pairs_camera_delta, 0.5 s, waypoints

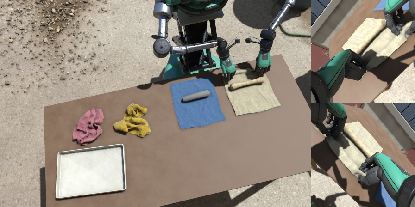R 435 -173 1524, 7 42 90, 45 79 -41, 15, tips 15 30 125, 21 60 126, 4 60 126, -13 61 122, -28 63 109. L 609 -203 1527, 6 42 91, 6 -91 41, 0, tips 17 -46 119, 20 -58 123, 4 -58 123, -13 -60 121, -28 -62 110. Base. Camera 2154, -7 -42 -91

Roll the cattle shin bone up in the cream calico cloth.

R: position x=+2 y=+6 z=+1 rotation rx=+0.0 ry=-0.1 rz=+0.1 grip=-15 thumb thumb_x=+0 thumb_y=+12 thumb_z=+0 index index_x=+0 index_y=-12 index_z=-2 middle middle_x=+0 middle_y=-12 middle_z=+0 ring ring_x=+0 ring_y=-10 ring_z=+0 little little_x=+0 little_y=-10 little_z=+0 | L: position x=+1 y=+6 z=+0 rotation rx=+0.3 ry=+0.0 rz=-0.1 thumb thumb_x=+1 thumb_y=-14 thumb_z=-6 index index_x=+0 index_y=+13 index_z=-4 middle middle_x=+0 middle_y=+5 middle_z=-1 ring ring_x=+0 ring_y=+5 ring_z=+0 little little_x=+0 little_y=+5 little_z=+0 | base forward=+0 left=+0 turn_left=+0.0
